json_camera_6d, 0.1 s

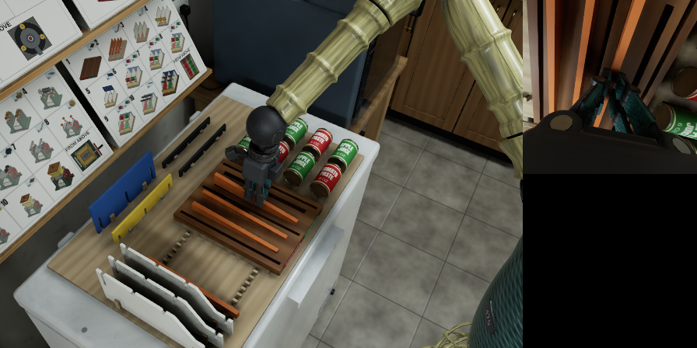R -13 51 1242, -10 66 74, 51 -61 61, 9. Camera 1884, 4 -66 -75
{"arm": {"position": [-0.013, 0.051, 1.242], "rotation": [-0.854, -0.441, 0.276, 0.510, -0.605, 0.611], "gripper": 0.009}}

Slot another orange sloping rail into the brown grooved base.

{"arm": {"position": [-0.012, 0.055, 1.245], "rotation": [-0.855, -0.435, 0.283, 0.511, -0.607, 0.609], "gripper": 0.000}}
